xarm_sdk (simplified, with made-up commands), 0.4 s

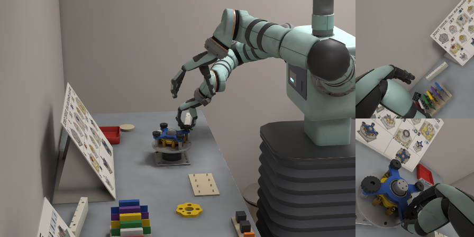R 387 -276 116, 0 0 -100, 86 -50 0, 21, tips 13 23 104, 18 56 105, 3 56 105. L 437 240 404, 0 0 -100, -100 0 0, 81, tips 13 10 103, 18 -89 104, 3 -90 105. Base. Camera 643 1691 859, -11 -93 -34, -99 11 0
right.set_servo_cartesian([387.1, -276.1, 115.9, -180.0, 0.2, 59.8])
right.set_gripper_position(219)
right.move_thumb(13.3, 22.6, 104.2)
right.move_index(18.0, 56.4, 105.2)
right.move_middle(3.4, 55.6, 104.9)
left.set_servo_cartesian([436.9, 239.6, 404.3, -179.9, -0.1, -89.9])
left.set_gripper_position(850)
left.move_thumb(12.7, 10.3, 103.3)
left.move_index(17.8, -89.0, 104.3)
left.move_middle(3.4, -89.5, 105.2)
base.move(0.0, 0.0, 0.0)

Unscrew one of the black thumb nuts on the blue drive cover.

right.set_servo_cartesian([387.0, -277.2, 116.1, -179.7, -0.1, 102.8])
right.set_gripper_position(37)
right.move_thumb(16.0, 55.2, 89.5)
right.move_index(16.8, 32.6, 95.7)
right.move_middle(3.7, 43.8, 100.7)
left.set_servo_cartesian([436.8, 239.5, 404.4, -179.8, 0.0, -89.9])
